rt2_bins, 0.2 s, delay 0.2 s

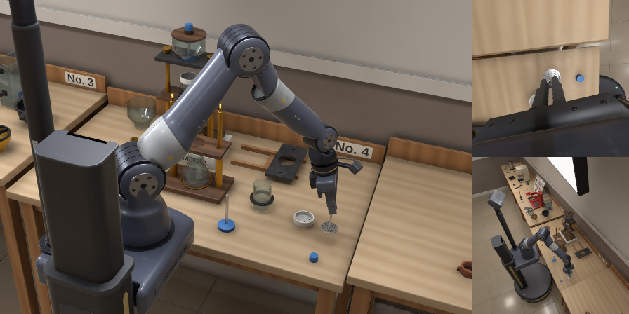R 374 -410 863, 4 -26 -97, -98 -18 1, 11. Base. Camera -970 -592 1878, 79 27 -55, 35 -94 4

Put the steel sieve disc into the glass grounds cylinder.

0 137 164 151 129 127 140 239 128 128 128
